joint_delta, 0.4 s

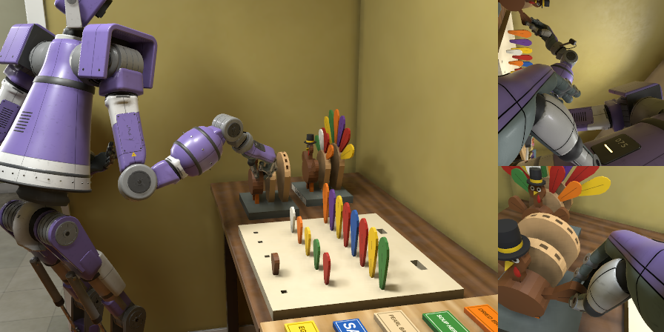R joints 4 14 37 125 27 -74 33, 373 -410 142, 32 28 -91, 68 -73 2, 7, tips 15 34 125, 23 56 125, 6 57 125, -10 43 56. L joints -13 22 -18 106 134 -88 5, 104 34 236, -57 -44 70, -57 82 5, 96, tips 15 12 123, 21 -106 124, 4 -106 125, -13 -107 122. Torso joints 481. Base. Camera -870 -1258 583, 78 56 -27, 58 -82 -3

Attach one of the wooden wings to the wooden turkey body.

R510490479494476507505493t502517494i498491496m500492496r500500500 B500500500
